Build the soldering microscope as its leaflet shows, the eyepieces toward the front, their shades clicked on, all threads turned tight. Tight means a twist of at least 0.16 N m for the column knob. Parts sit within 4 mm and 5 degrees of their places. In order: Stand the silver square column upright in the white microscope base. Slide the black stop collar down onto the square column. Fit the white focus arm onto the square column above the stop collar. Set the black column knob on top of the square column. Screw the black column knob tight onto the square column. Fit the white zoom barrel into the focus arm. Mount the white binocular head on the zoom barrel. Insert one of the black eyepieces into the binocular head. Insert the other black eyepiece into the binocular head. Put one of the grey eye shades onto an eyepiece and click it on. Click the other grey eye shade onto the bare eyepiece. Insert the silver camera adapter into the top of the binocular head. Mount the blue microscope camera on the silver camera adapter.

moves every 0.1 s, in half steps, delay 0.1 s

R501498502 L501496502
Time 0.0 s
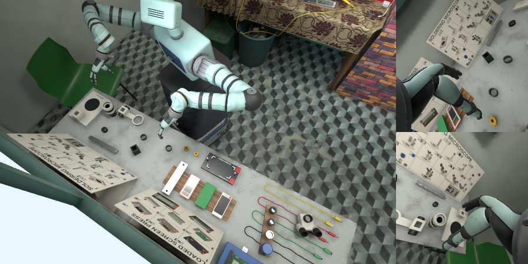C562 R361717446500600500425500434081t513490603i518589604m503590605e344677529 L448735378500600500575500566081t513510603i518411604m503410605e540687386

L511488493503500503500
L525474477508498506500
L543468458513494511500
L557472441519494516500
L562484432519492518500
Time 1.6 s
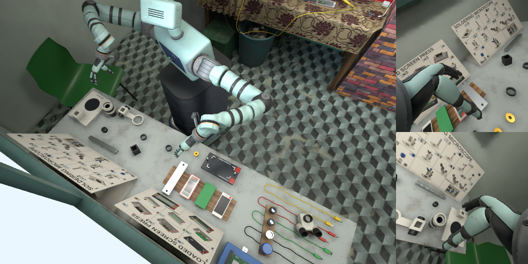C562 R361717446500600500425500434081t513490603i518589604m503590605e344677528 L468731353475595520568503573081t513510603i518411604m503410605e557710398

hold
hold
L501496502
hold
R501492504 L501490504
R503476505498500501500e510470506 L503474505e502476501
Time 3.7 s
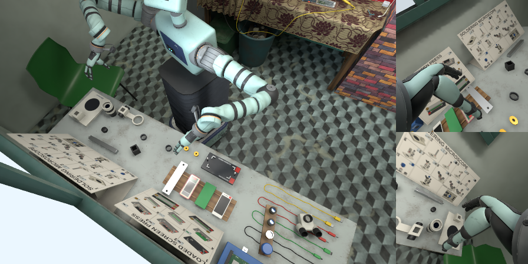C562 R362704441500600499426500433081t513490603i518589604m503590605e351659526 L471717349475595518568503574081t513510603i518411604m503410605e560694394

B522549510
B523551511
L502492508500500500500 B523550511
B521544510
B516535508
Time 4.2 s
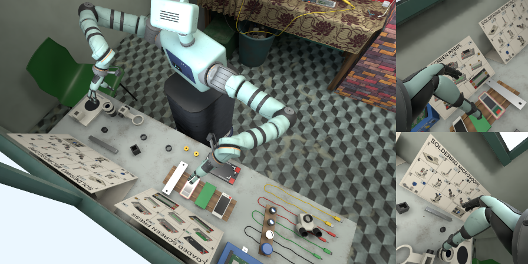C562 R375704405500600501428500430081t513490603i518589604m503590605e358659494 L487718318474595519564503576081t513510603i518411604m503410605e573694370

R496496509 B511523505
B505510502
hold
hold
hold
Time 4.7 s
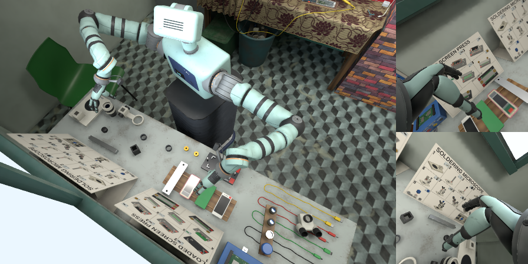C562 R378704396500600500429500429081t513490603i518589604m503590605e362659481 L491717311474595518564503577081t513510603i518411604m503410605e578694360

hold
hold
hold
hold
hold
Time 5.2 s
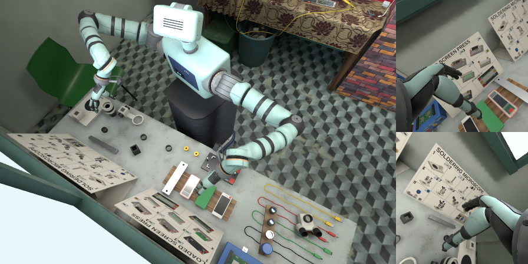C562 R379704395500600500429500429081t513490603i518589604m503590605e362659480 L492718310474595518563503577081t513510603i518411604m503410605e578694360

hold
hold
R504504499498502494500
R511516495499506480500
R523534492495514460500
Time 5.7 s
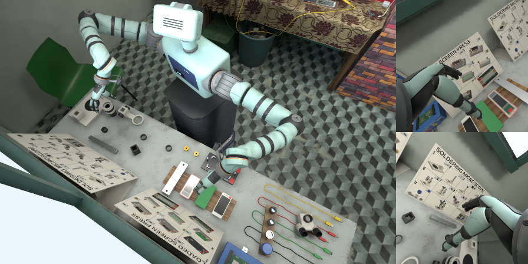C562 R379705395504600500428503430081t513490603i518589604m503590605e362659480 L492718310474595518564503577081t513510603i518411604m503410605e578694360

R534548487494524438500e482550496
R544554480492534415500e482566494
R549550473493548396500e478590502
R541540468497562381500e480600511
R521528463501574371500e487608520
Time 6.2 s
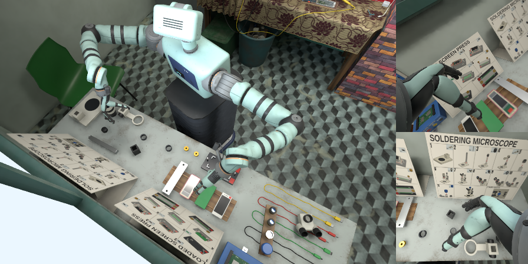C562 R393718388569570481431556454081t513490603i518589604m503590605e357675479 L491718311474595518564503577081t513510603i518411604m503410605e578694360

R492516463506582366500e494614531
R458514466511588364500e502614539
R425518474515588370500e510606545
R403528486516582380500e517594547
R397538501513572395500e520580544
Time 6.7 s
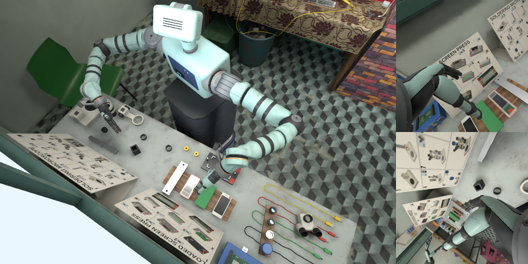C562 R382721377557479421518597487081t513490603i518589604m503590605e356704488 L491718311474595518564503577081t513510603i518411604m503410605e578694360

R406542511511558416500
R427536515508542438500
R458522513505526464500
R483508507
hold
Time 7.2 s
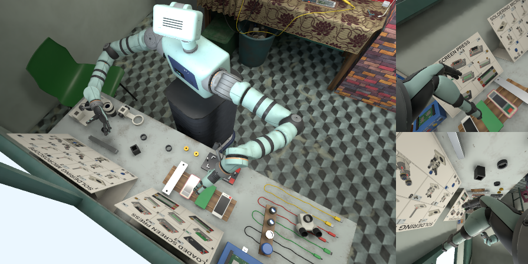C562 R361730379503468405564573477081t513490603i518589604m503590605e361719497 L491718311474595518564503577081t513510603i518411604m503410605e578694360

hold
R502496501500500500500
hold
R500490500498504494500
R495476491496510478500
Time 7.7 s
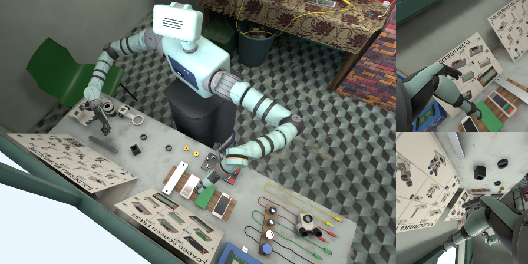C562 R361729378502468405565572477081t513490603i518589604m503590605e361719497 L491718311474595518564503577081t513510603i518411604m503410605e578694360

R488458478493518456500
R482442470490524432500
R475430467490528407500
R467428469490530385500
R462434473489528364500
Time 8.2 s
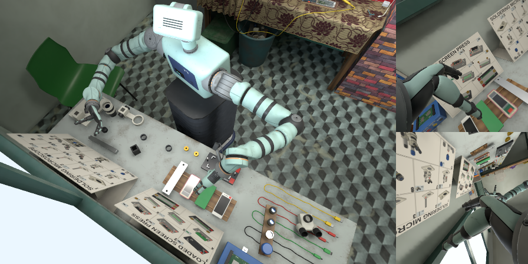C562 R354716371462473411588520457081t513490603i518589604m503590605e362723493 L491718311474595518564503577081t513510603i518411604m503410605e578694360

R461450477488524346500
R469470484489516333500
R484486486489508325500
R503504489491504326500
R508540500505506348500e533544468
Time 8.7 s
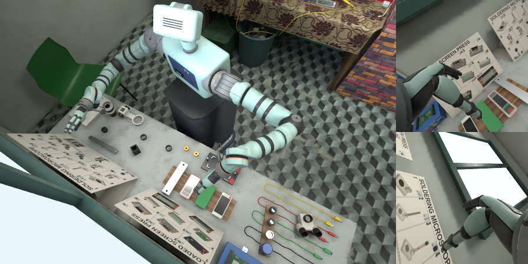C562 R346709365454536419528419448081t513490603i518589604m503590605e366731483 L491718311474595518564503577081t513510603i518411604m503410605e578694360

R494608524534512396500e533546493
R486666556561510449500e534548518
R495674574567500478500e531544529
R508646577560490486500e526534528
R516610568549486489500e522524521
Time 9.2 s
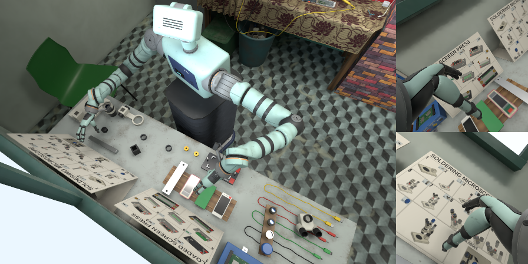C562 R347748377499587450457454422081t513490603i518589604m503590605e375744484 L491718311474595518564503577081t513510603i518411604m503410605e578694360

R516572552533488491500e516514514
R513540532519492495500e508506508
R506514515e501502502
Re498500499
hold
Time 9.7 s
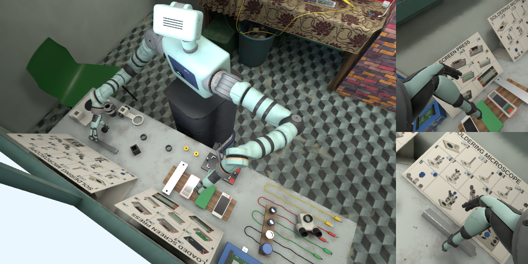C562 R351763388507595470462475411081t513490603i518589604m503590605e379748488 L492718311474595518564503577081t513510603i518411604m503410605e578694360

hold
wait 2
R499494502
R499494504
hold
hold
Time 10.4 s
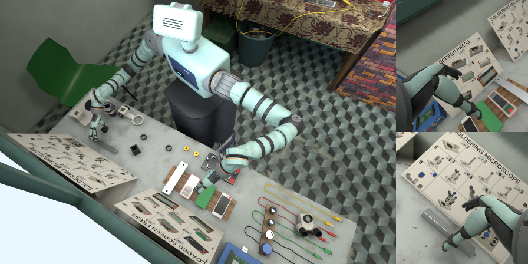C562 R350762388507595470462475411081t513490603i518589604m503590605e379748488 L491718311474595518564503577081t513510603i518411604m503410605e578694360

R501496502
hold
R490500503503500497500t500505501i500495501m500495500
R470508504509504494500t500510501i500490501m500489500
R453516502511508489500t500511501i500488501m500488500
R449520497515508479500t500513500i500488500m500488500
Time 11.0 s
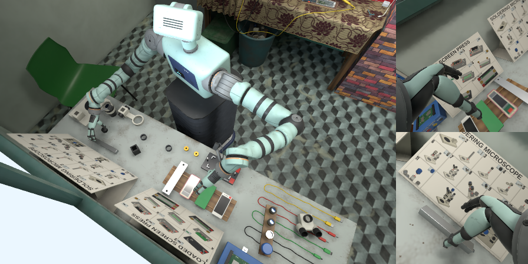C562 R346764388510596474459480411073t513496604i518582606m503583605e377746487 L492718311474595518564503577081t513510603i518411604m503410605e578694360

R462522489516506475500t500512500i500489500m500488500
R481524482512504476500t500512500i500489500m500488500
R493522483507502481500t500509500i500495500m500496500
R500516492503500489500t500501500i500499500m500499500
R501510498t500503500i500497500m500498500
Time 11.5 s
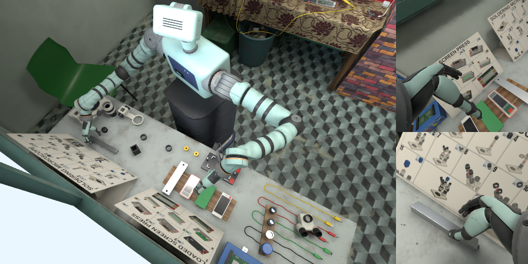C562 R340771384529594484454500411043t513512605i518567606m504568605e373740476 L491718310474595518564503577081t513510603i518411604m503410605e578694360

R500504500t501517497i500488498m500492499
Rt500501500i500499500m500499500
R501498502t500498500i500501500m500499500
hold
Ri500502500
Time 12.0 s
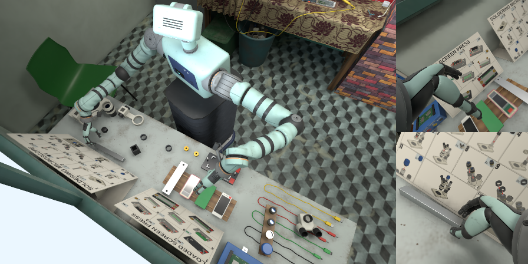C562 R340772384530594484454500411037t513515604i518564605m504566605e373740475 L491718311474595518564503577081t513510603i518411604m503410605e578694360

hold
R507496496501502504500t500501500i500499500
R523496486501502512500t500509499i500494499m500497499
R535494476499502521500t500502500i500498500m500498500
R540492471499502527500t500508499i500495500m500497500
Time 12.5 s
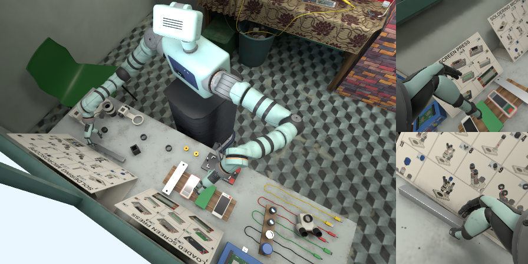C562 R343772381524596485453497412033t513517604i518562605m504564605e374741474 L491718311474595518564503577081t513510603i518411604m503410605e578694360

R543492468499502527500t501518496i500489498m500493499
R543490468497502528500t500498500i500500501m500499500
R541490468495502528500t500494501i500503500
R537492469494500524500
R529498478496500518500i500503500
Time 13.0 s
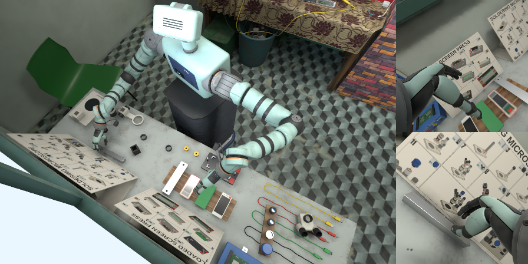C562 R353770372497598482454483413028t513520604i518560605m504561605e379746471 L491718310474595518564503577081t513510603i518411604m503410605e578694360

R519504487497500511500
R512504493
R504502499499500502500
hold
hold
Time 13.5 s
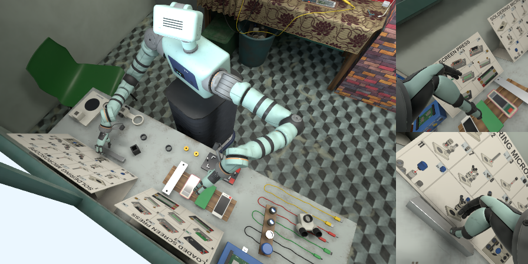C562 R357771368490597480455478413033t513517604i518562605m504562605e383748469 L491718311474595518564503577081t513510603i518411604m503410605e578694360

hold
R501508502
R501522502
R501528502
R501530504
R499530504500498500500
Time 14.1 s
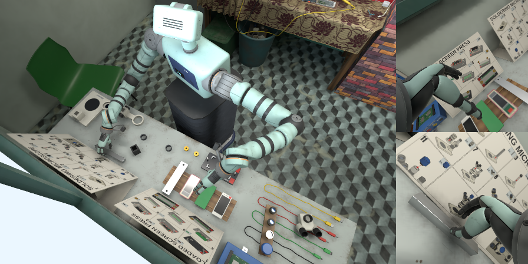C562 R357775368490597480455478413033t513517604i518562605m504562605e384749470 L491718311474595518564503577081t513510603i518411604m503410605e578694360

R501526502
R501518502
R501510502
hold
hold
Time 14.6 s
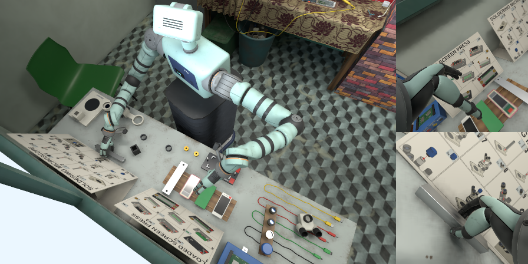C562 R357783368490597480456478413033t513517604i518562605m504562605e385750470 L491718311474595518564503577081t513510603i518411604m503410605e578694360

hold
Rt501512500i500489500m500488500
Rt501515500
Ri500489500
Rt501516498i500492499m500491499
Rt502524495i499487498m500487497
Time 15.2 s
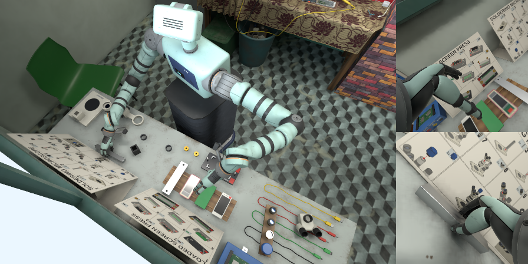C562 R357783368490597480456478413020t513522606i518555606m503555606e385750470 L492718311474595518564503577081t513510603i518411604m503410605e578694360

Rt502528492i499485496m500486496
Rt502532489
Rm501486495
Rt501532489
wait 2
R499478502
R499452504
R504436515498502501500
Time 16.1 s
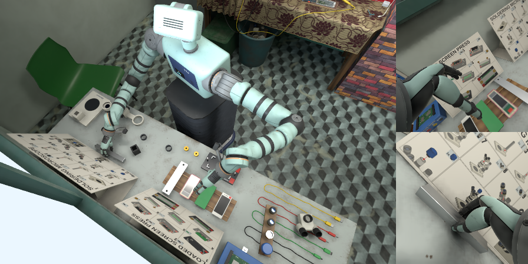C562 R357781368490598481456478413018t512524607i518555607m503555608e385750470 L491718311474595518564503577081t513510603i518411604m503410605e578694360

R510432528
R507442533496504501500
R498456532497504503500
R497476519
hold
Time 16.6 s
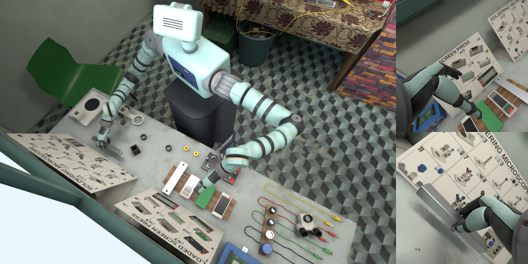C562 R358767375488597479454476414018t512524607i518555607m503555608e383750475 L492718311474595518564503577081t513510603i518411604m503410605e578694360

hold
hold
B500499500
B503491500
B507477500
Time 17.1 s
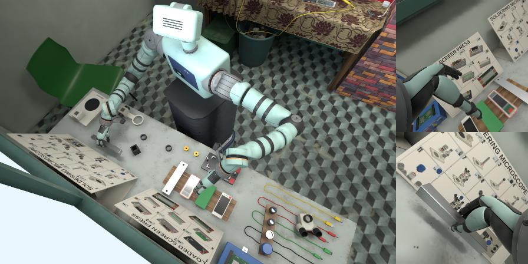C562 R357766375488597479454476414018t512524607i518555607m503555608e383750475 L491718310474595518564503577081t513510603i518411604m503410605e578694360

B510464500
B511458499
B511460499
B508470500
B504486500
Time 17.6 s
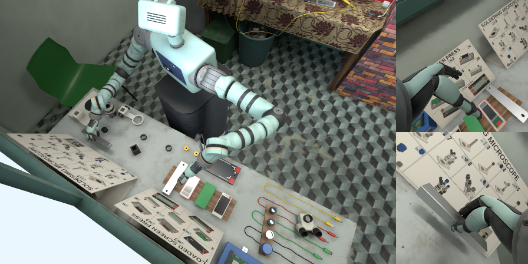C562 R339767386489597479454476415018t512524607i518555607m503555608e366750485 L473717321475595518564503577081t513510603i518411604m503410605e561693369

hold
hold
hold
hold
hold
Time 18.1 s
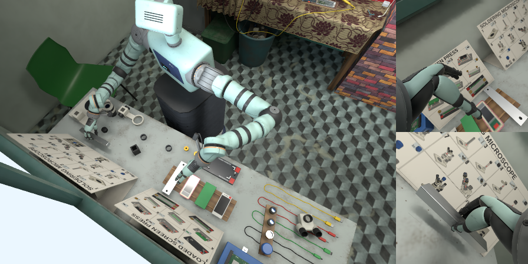C562 R338766386488597479454476414018t512524607i518555607m503555608e363750486 L473718321474595518564503577081t513510603i518411604m503410605e558694371

hold
hold
hold
hold
R496470507500498500500
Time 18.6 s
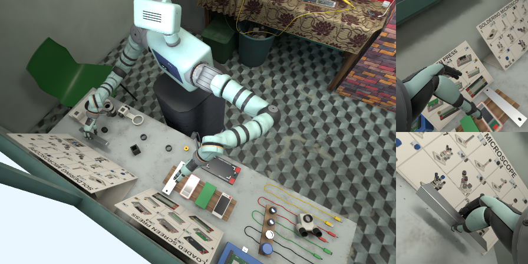C562 R337766387488597479454476415018t512524607i518555607m503555608e363750486 L471718322474595518564503577081t513510603i518411604m503410605e558694371

R491440513501494502500
R484418519501486504500
R477404523502480508500
R474400528503474510500
R469400533501470510500
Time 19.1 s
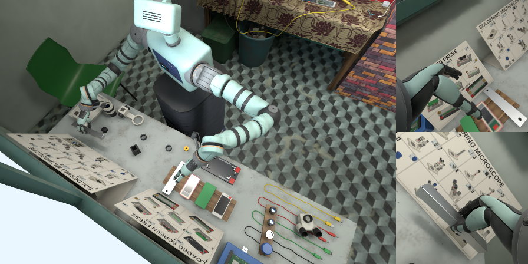C562 R334750390487597479463475410018t512524607i518555607m503555608e356743487 L471718322474595518564503577081t513510603i518411604m503410605e558694371

R468406535499466513500
R466412536497466513500
R468420533495466514500
R468430533493466514500
R469438533491468515500e488476516
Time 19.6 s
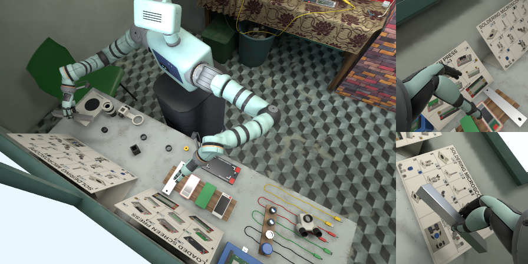C562 R326728397483595474492472404018t512524607i518555607m503555608e344728494 L471718322474595518564503577081t513510603i518411604m503410605e558694371

R471444532491470515500
R473452532490472515500
R473458532488472516500
R475466531486474516500
R475470531484474517500
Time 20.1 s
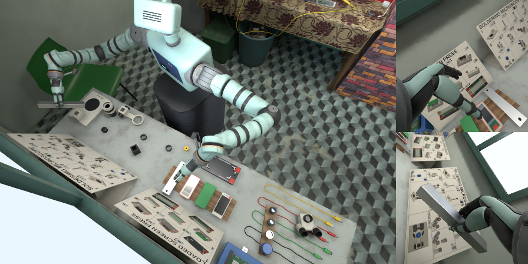C562 R317713406479588458528465411018t512524607i518555607m503555608e342723499 L471718322474595518564503577081t513510603i518411604m503410605e558694371

R475476531482474519500
R477482529480476520500
R479488528481478522500
R481494528481480522500
R482500527479482522500
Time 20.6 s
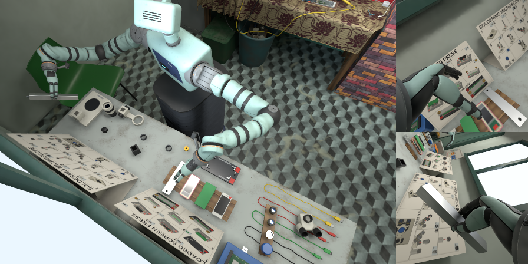C562 R310707413476575439555459428018t512524607i518555607m503555608e343725501 L471718322474595518564503577081t513510603i518411604m503410605e558694371

R482506527480482524500
R482510527480484526500
R484516525478486527500
R486520524478488527500
R488526524480488526500
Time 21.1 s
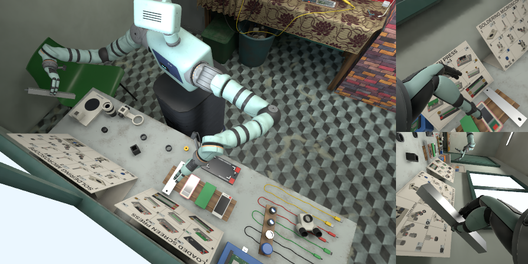C562 R305710420472554421576462447018t513524607i518555607m503555608e346732502 L471718322474595518564503577081t513510603i518411604m503410605e558694371

R490530523481490528500
R490534523479492530500e522532488
R491538521479492530500
R493544519481494530500
R493550519482496532500
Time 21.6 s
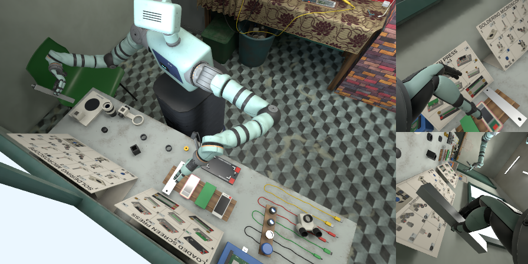C562 R301719425469529409589475462018t513524607i518555607m503555608e352740500 L471718322474595518564503577081t513510603i518411604m503410605e558694371

R495556520482496532500
R497562519485498529500
R496566518486500526500
R499562511491500519500
R502550506495500512500
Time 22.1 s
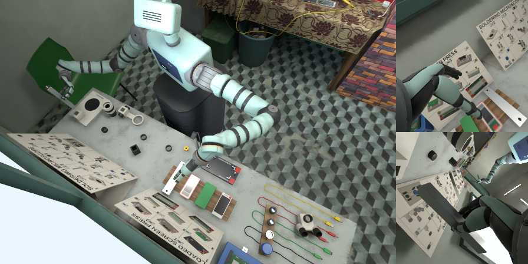C562 R299736430467504406594496467018t513524607i518555607m503555608e359747498 L471718322474595518564503577081t513510603i518411604m503410605e558694371

R501536504
R501524502
R501510502
hold
hold
